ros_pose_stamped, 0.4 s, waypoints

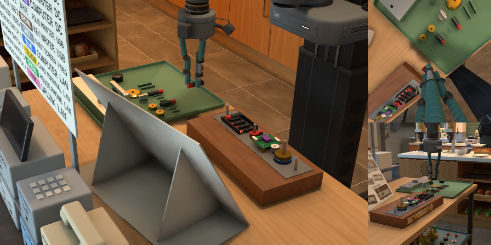R 512 66 940, 1 -1 -100, -2 -100 1, 22. Camera 1228 1229 1567, -44 -75 -49, -86 50 1
pose: {position: {x: 0.5117, y: 0.0659, z: 0.9398}, orientation: {x: 1.000, y: -0.012, z: 0.006, w: 0.004}}
gripper: {position: 0.0216}

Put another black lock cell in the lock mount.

pose: {position: {x: 0.4855, y: 0.1900, z: 0.9358}, orientation: {x: 1.000, y: -0.021, z: 0.006, w: -0.002}}
gripper: {position: 0.0118}
